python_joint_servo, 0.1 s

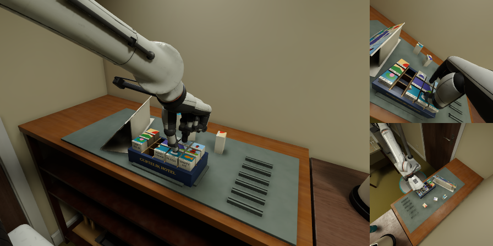R joints 11 -14 134 14 25 -34, 527 -37 108, 5 0 -100, 100 1 5, 19, tips 21 39 176, 21 96 178, 10 64 90, -14 59 80, -31 60 72. Torso joints 412. Base. Camera 80 -277 436, 79 40 -46, 47 -88 5
arm.servo_j([0.185, -0.245, 2.346, 0.244, 0.429, -0.586])
arm.gripper.move(0.019)
arm.move_thumb(0.021, 0.039, 0.176)
arm.move_index(0.021, 0.096, 0.178)
arm.move_middle(0.010, 0.064, 0.090)
arm.move_ring(-0.014, 0.059, 0.080)
arm.move_little(-0.031, 0.060, 0.072)
torso.move(0.412)
base.move(0.000, 0.000, 0.000)

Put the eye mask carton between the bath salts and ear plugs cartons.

arm.servo_j([0.185, -0.244, 2.349, 0.248, 0.426, -0.589])
arm.gripper.move(0.024)
arm.move_thumb(0.021, 0.034, 0.176)
arm.move_middle(0.010, 0.063, 0.090)
arm.move_little(-0.032, 0.060, 0.072)
